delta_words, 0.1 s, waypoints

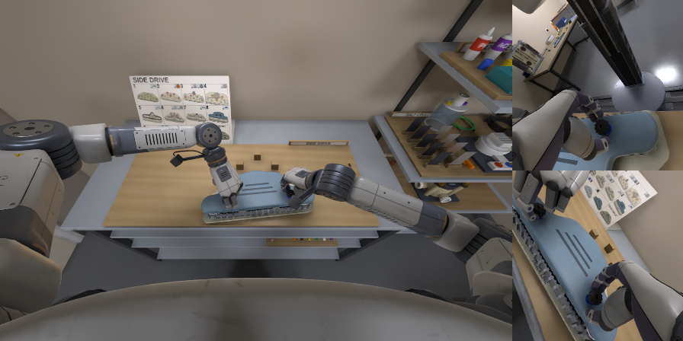R 119 566 309, 2 100 -1, -53 2 85, 34, tips 14 22 124, 24 72 126, 6 71 125, -10 42 58, -22 40 53. L -98 565 288, -1 100 0, -52 -1 85, 35, tips 16 -22 124, 24 -72 125, 6 -72 125, -10 -41 58, -22 -40 53. Base. Head 0 54. Camera 674, 0 81 58, 100 0 0

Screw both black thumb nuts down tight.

R up 1 away 1 tipnear 1 ccw 27 tipleft 1 open 1t500499500i500500500m500500500r500498507l501499506 L near 1 ccw 27 open 1t500500500i500501500m500500500r500500502l500501505 B500500500 E499500
